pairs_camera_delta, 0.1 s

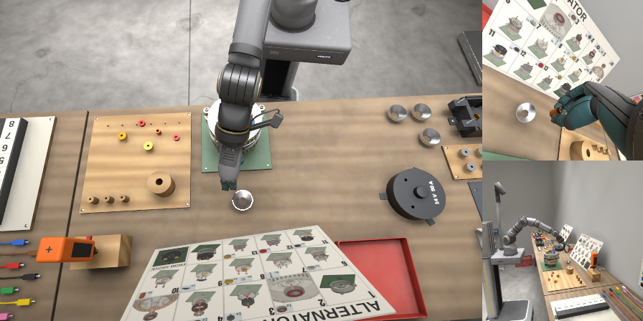R -19 40 563, -1 35 94, -25 90 -35, 5, tips 13 29 104, 20 50 105, 5 45 106. Base. Camera 674, 1 -35 -94

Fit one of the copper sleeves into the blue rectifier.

position x=+17 y=-69 z=-22 rotation rx=+0.4 ry=-4.9 rz=-13.4 grip=-5 thumb thumb_x=+2 thumb_y=+6 thumb_z=-2 index index_x=-1 index_y=-5 index_z=-1 middle middle_x=+0 middle_y=+0 middle_z=+0 | base forward=+0 left=+0 turn_left=+0.0
